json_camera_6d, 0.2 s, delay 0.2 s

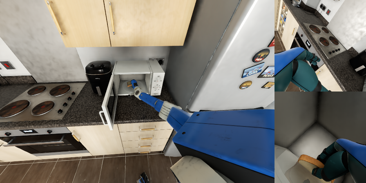R -50 -74 949, -21 0 98, -16 -99 -4, 7, tips 15 35 125, 21 57 125, 4 57 125. L -470 253 261, 51 -21 83, 85 -1 -52, 96, tips 15 12 123, 21 -106 124, 4 -106 125. Base. Head -29 39. Camera 610, 0 -78 -63
{"right": {"position": [-0.050, -0.074, 0.949], "rotation": [-0.965, 0.165, -0.204, -0.160, -0.986, -0.038], "gripper": 0.007, "thumb": [0.015, 0.035, 0.125], "index": [0.021, 0.057, 0.125], "middle": [0.004, 0.057, 0.125]}, "left": {"position": [-0.470, 0.253, 0.261], "rotation": [-0.122, -0.977, -0.177, 0.852, -0.012, -0.523], "gripper": 0.096, "thumb": [0.015, 0.012, 0.123], "index": [0.021, -0.106, 0.124], "middle": [0.004, -0.106, 0.125]}, "base": [0.000, 0.000, 0.000], "head": [-0.498, 0.682]}

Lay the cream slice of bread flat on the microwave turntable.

{"right": {"position": [-0.050, -0.074, 0.949], "rotation": [-0.965, 0.165, -0.204, -0.161, -0.986, -0.036], "gripper": 0.007, "thumb": [0.015, 0.036, 0.124], "index": [0.021, 0.057, 0.125], "middle": [0.004, 0.057, 0.125]}, "left": {"position": [-0.471, 0.253, 0.261], "rotation": [-0.121, -0.977, -0.177, 0.852, -0.011, -0.523], "gripper": 0.096, "thumb": [0.015, 0.012, 0.123], "index": [0.021, -0.106, 0.124], "middle": [0.004, -0.106, 0.125]}, "base": [0.000, 0.000, 0.000], "head": [-0.497, 0.683]}
